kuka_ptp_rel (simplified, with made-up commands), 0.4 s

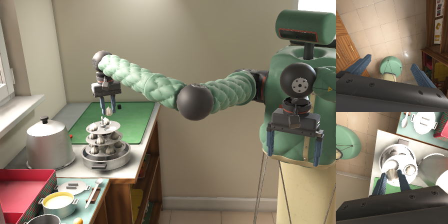R joints 101 -8 81 115 -103 -95 17, 491 -684 244, 0 0 -100, 82 -58 0, 30. L joints 112 42 -91 110 110 -97 69, 686 133 322, 0 0 -100, 0 -100 0, 110. Torso joints 528. Base. Camera 1647 388 830, -77 -52 -36, -54 84 -5

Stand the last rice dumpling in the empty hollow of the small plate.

R: PTP_REL {A1 -0.18, A2 0.22, A3 0.21, A4 -0.04, A5 0.27, A6 0.16, A7 -0.12}
R: GRIP(29.3)
